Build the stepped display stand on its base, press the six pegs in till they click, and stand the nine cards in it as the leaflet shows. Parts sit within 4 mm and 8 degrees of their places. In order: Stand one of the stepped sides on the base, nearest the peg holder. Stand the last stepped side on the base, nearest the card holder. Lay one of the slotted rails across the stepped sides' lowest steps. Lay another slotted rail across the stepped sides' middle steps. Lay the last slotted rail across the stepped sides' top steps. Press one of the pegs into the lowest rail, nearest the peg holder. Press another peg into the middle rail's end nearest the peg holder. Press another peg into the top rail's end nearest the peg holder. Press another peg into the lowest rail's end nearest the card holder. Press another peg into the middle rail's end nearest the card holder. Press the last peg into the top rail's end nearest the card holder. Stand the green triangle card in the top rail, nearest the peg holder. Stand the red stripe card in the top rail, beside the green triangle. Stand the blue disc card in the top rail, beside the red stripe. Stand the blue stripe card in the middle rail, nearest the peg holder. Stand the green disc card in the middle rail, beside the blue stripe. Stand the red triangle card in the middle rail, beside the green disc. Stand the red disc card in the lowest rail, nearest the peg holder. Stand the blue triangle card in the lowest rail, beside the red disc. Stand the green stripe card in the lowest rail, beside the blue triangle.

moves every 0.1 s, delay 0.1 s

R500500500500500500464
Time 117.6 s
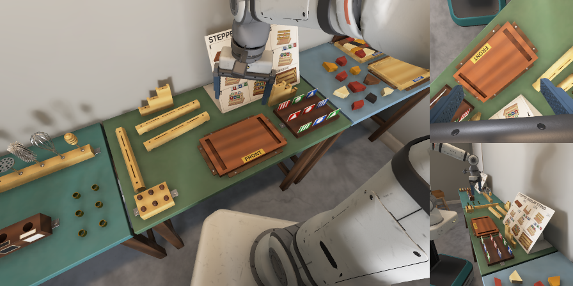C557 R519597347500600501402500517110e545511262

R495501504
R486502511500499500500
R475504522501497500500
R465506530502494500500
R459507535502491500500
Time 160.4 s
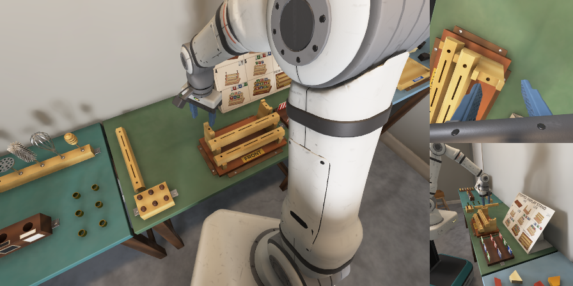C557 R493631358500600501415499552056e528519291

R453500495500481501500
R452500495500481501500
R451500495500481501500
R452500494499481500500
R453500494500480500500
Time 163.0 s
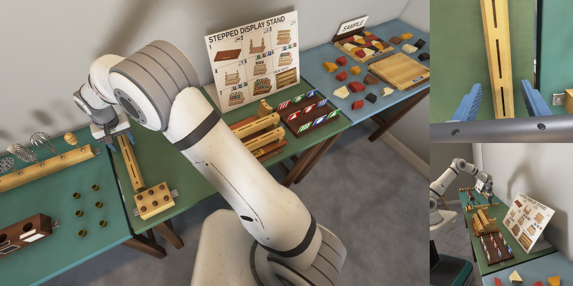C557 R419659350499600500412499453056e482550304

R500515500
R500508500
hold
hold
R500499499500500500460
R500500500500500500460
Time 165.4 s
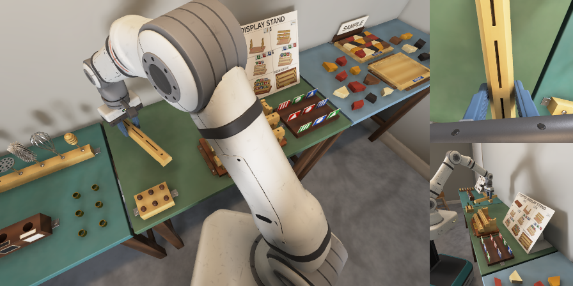C557 R435637352496600497437495422035e499534300

R554492507497475501500
R554493507496475500500
R555494507496475500500
R555494507497474500500
R556494507497474500500
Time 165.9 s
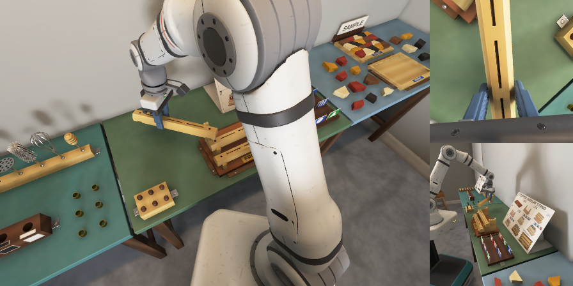C557 R460632355496599490473489404035e514526299

R556494507497475499500
R556494507497475499500
R555495507497475499500
R556496508497475498500
R556498508497477498500
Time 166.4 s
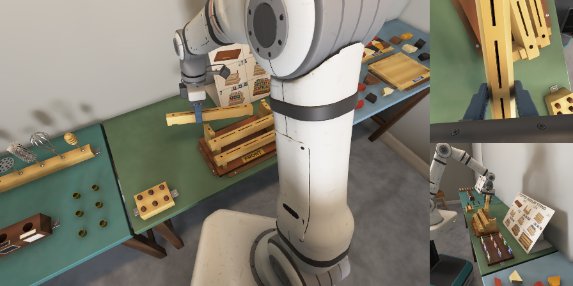C557 R492629359502599484522484404035e525522299

R551502508498483498500
R543507506499490499500
R527512505500495499500
R512515502
R502510501
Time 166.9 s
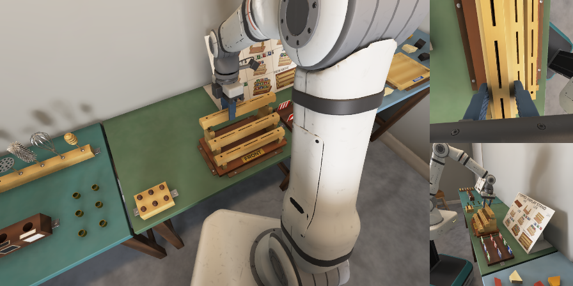C557 R515632363508598482546480413035e533522300

hold
hold
hold
R500501500
R499503500
R499504501
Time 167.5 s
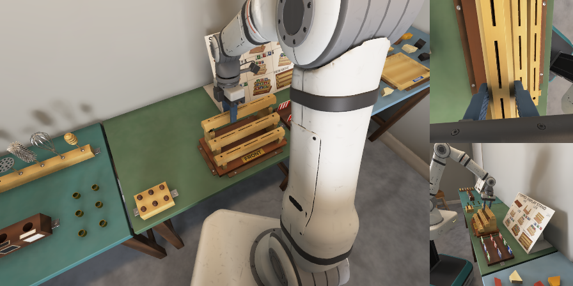C557 R515634363509598483546480413035e532522302

R499504500
R500503500
R500503500
R500503501501501500500
R499502502504501501500
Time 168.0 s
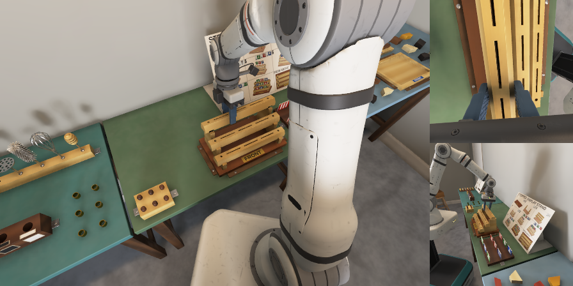C557 R515636363509598483546480413035e532523303

R499501502508500504500
R499501501512500506500
R500502501512500506500
R500503500509500504500
R500503499505500503500
